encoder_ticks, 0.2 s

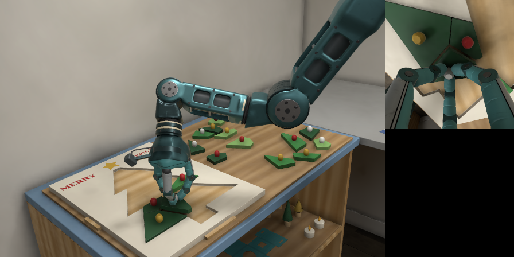R joints -38 26 76 41 -101 96, 383 325 58, 0 -1 -100, 65 -76 1, 10, tips 0 -14 152, 11 6 152, -12 7 152. Torso joints 727. Base. Camera -279 785 566, 72 -58 -39, -64 -76 -6
1615,2342,2913,2509,898,3139,10,0,-14,152,11,6,152,-12,7,152,727,0,0,2048

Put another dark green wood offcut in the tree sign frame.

1615,2342,2899,2507,908,3129,0,0,-1,145,-3,1,145,5,0,143,727,0,0,2048
